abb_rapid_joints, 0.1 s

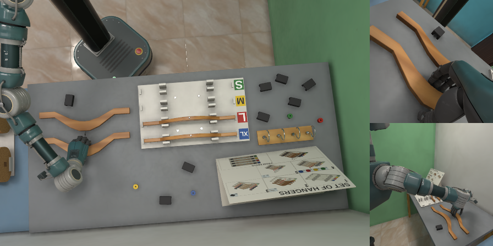R joints 50 57 -60 48 96 -105 -147, 430 -467 796, -2 -2 -100, -70 71 0, 56, tips 15 11 125, 21 82 125, 4 82 125, -13 83 122, -28 85 109. Torso joints 710. Base. Camera 798 -224 2119, -9 10 -99, 76 65 -1
MoveAbsJ [50.5,56.5,-59.6,48.0,95.5,-105.4,-146.8], vmax, fine, tool0;
g_MoveTo 55.7;
Set_thumb [14.9,11.3,124.6];
Set_index [21.3,82.1,125.3];
Set_middle [4.5,81.8,125.0];
Set_ring [-13.0,82.9,121.6];
Set_little [-27.5,84.6,109.4];
Set_torso [710.0];
Set_base [0.0,0.0,0.0];

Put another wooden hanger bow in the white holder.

g_MoveTo 44.7;
Set_thumb [14.9,19.3,124.6];
Set_index [21.3,74.1,125.3];
Set_middle [4.5,73.8,125.0];
Set_ring [-13.0,74.9,121.6];
Set_little [-27.5,76.6,109.4];
Set_base [-0.1,0.0,0.0];
